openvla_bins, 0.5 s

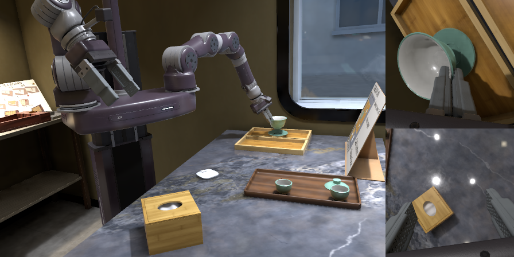R -149 -75 650, 63 78 7, -24 27 -93, 94. L 400 -46 1599, 54 77 33, -80 60 -8, 5. Base. Camera 503, -8 -96 -26

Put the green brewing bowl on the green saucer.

128 128 128 128 128 128 255 129 142 131 128 128 128 1 128 128 128
